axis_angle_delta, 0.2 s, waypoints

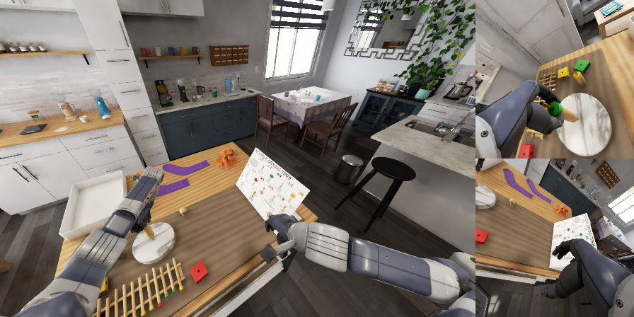R 364 -121 1191, 0 0 -100, 97 26 0, 70, tips 15 5 125, 24 90 126, 6 89 125, -10 40 66, -22 39 60. L 500 414 1054, 0 1 -100, 86 -51 -1, 23, tips 15 -27 124, 24 -65 126, 7 -64 125, -10 -43 56, -22 -42 51. Base. Head 0 37. Camera 122 0 1706, 79 0 -61, 0 -100 0

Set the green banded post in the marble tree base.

right position: 0.0 0.0 0.0; gripper: 7.0; thumb: 0.0 0.1 0.0; index: 0.0 0.0 -0.1; middle: 0.0 0.0 0.0; ring: 0.0 0.0 0.0; little: 0.1 0.0 0.0
left position: -0.2 -0.1 -1.0; rotation: -0.01 0.03 1.00 2.0; gripper: 0.7; thumb: 0.2 -1.4 -0.4; index: -0.2 1.0 -0.3; middle: 0.0 0.4 -0.1; ring: 0.0 0.0 0.0; little: 0.0 0.0 0.0
base: 0.0 0.0 0.0
